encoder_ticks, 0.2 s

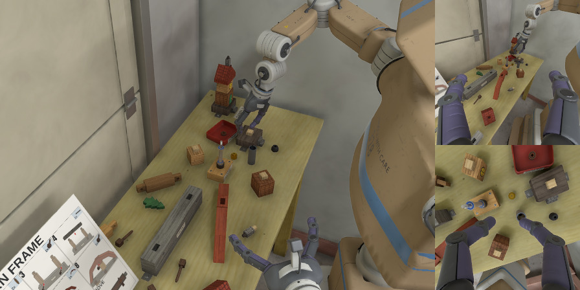R joints 103 63 -119 117 -68 -17 -84, 365 -417 164, 23 -10 -97, -70 -71 -9, 37, tips 0 -27 146, 0 27 147. L joints 2 63 11 135 -48 26 169, 310 177 389, 25 -94 -22, -95 -28 12, 126, tips 0 75 146, 0 -74 147. Torso joints 591. Base. Camera 385 702 1035, 5 -76 -65, -100 -9 3
3224,2769,694,3377,1271,1859,1095,37,0,-27,146,0,27,147,2066,2767,2179,3585,1505,2348,3967,126,0,75,146,0,-74,147,591,0,0,2048

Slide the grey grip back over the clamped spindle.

3169,2771,668,3413,1283,1750,1168,37,0,-27,146,0,27,147,2070,2767,2175,3582,1505,2347,3966,126,0,75,146,0,-74,147,591,0,0,2048
